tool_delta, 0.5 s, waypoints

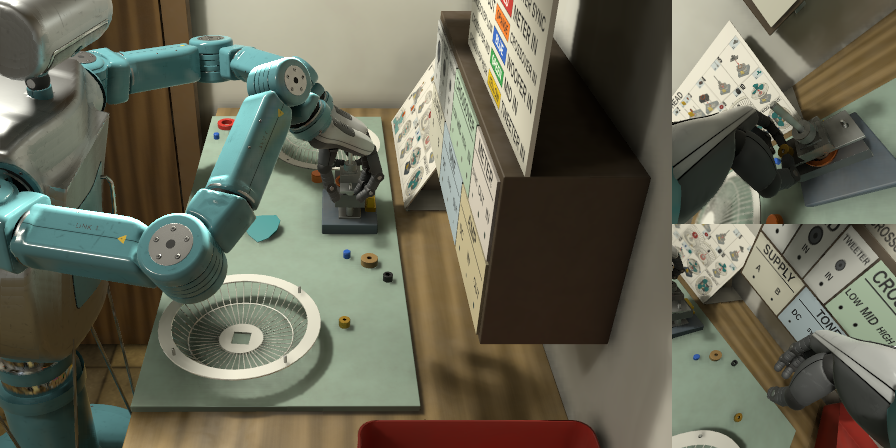R 24 624 1053, 0 100 0, 97 0 23, 24, tips 15 28 124, 24 66 125, 6 66 126. L 33 772 1401, 0 100 0, -96 0 -27, 5, tips 18 -33 106, 20 -62 108, 6 -44 71. Base. Camera 1671, 0 54 84, 100 -1 0

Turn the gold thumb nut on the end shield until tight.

R500500500500500500501t500500500i500500500m500500500 L502499500500500561495t502476485i503525483m500500494
